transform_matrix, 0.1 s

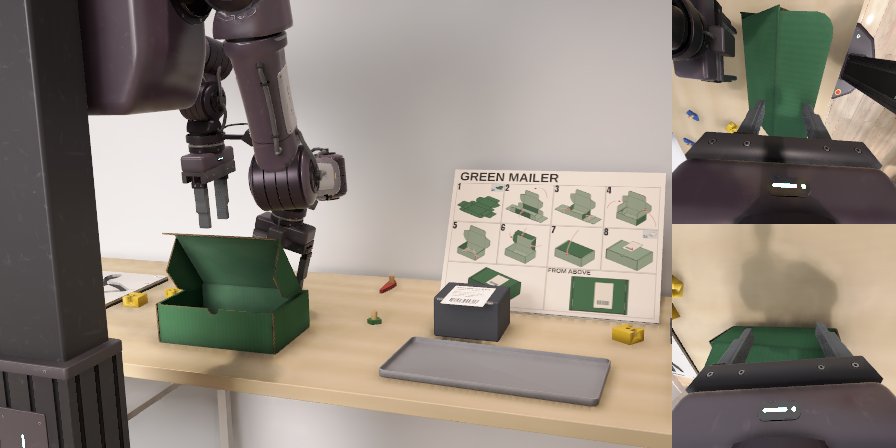R 465 -53 87, 3 26 -97, 1 -97 -26, 90. L 325 -6 234, 7 0 -100, -100 -2 -7, 54. Base. Camera -894 -745 492, 91 37 -19, 37 -93 -3
right matrix: 1.000 0.011 0.027 0.465 0.004 -0.966 0.259 -0.053 0.029 -0.258 -0.966 0.087; gripper: 0.090
left matrix: 0.017 -0.997 0.071 0.325 -1.000 -0.017 0.001 -0.006 0.000 -0.071 -0.997 0.234; gripper: 0.054
base: 0.000 0.000 0.000

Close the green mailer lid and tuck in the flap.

right matrix: 1.000 0.011 0.027 0.464 0.004 -0.966 0.259 -0.053 0.029 -0.259 -0.966 0.085
left matrix: 0.017 -0.997 0.071 0.325 -1.000 -0.017 0.001 -0.007 0.000 -0.071 -0.997 0.233
